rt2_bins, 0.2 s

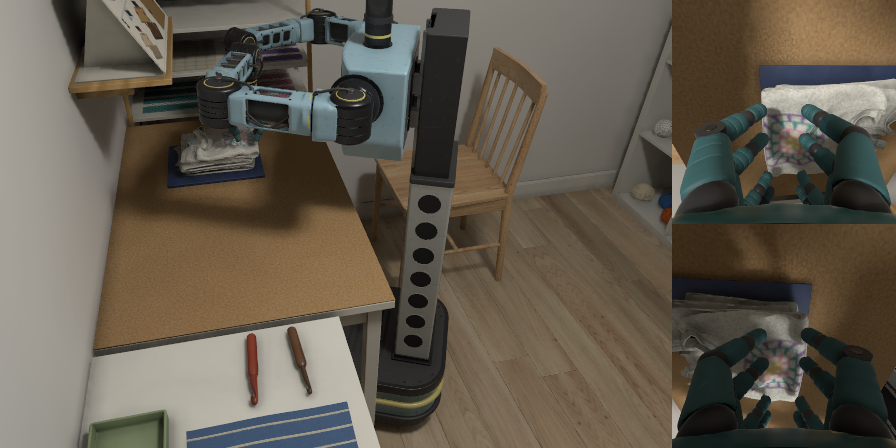R 462 -149 895, 6 4 -100, -89 -45 -7, 35, tips 18 -25 131, 19 25 131, -19 26 131, -19 -26 131. L 415 -51 895, 7 2 -100, 91 41 7, 35, tips 19 26 131, 19 -25 131, -19 -25 131, -19 25 131. Base. Camera -121 1271 1640, 17 -78 -60, -98 -21 0

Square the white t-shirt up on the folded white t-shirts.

0 143 134 133 129 125 128 172 128 127 128 128 128 128 128 128 128 128 128 128 142 135 133 130 127 129 171 128 129 128 128 128 128 128 128 128 128 128 128 128 128 128
